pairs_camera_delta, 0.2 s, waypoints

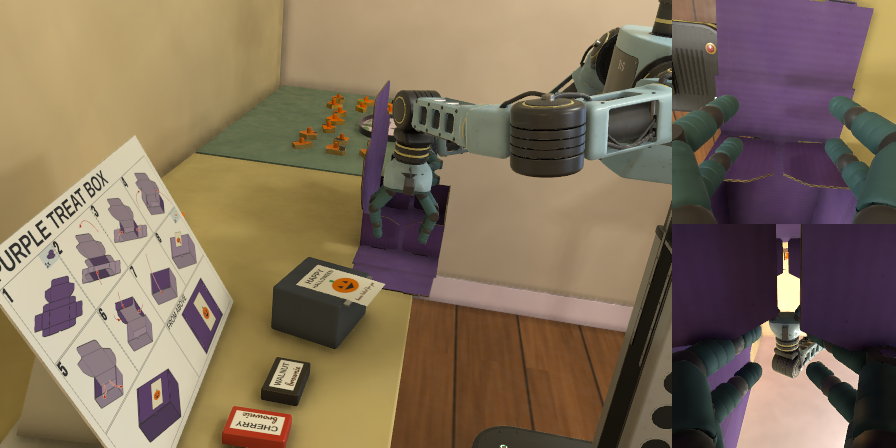R 169 -106 1435, -21 39 -90, 97 15 -16, 31, tips 18 -24 131, 19 24 131, -19 26 131, -19 -26 131. L 117 10 1200, -9 91 40, -99 -12 6, 64, tips 19 40 131, 19 -40 131, -19 -41 131, -19 42 131. Base. Camera 1406, 8 -91 -40

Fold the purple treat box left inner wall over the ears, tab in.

R: position x=-1 y=+7 z=+3 rotation rx=-0.9 ry=+0.2 rz=-0.5 grip=+4 thumb thumb_x=+1 thumb_y=-2 thumb_z=+0 index index_x=+0 index_y=+2 index_z=+0 middle middle_x=+0 middle_y=-1 middle_z=+0 ring ring_x=+0 ring_y=+1 ring_z=+0 | L: position x=-2 y=-10 z=-50 rotation rx=+0.8 ry=-13.2 rz=-6.1 grip=-19 thumb thumb_x=+0 thumb_y=-6 thumb_z=-1 index index_x=+0 index_y=+8 index_z=-1 middle middle_x=+0 middle_y=+9 middle_z=-1 ring ring_x=+0 ring_y=-10 ring_z=-1 | base forward=+0 left=+0 turn_left=+0.0
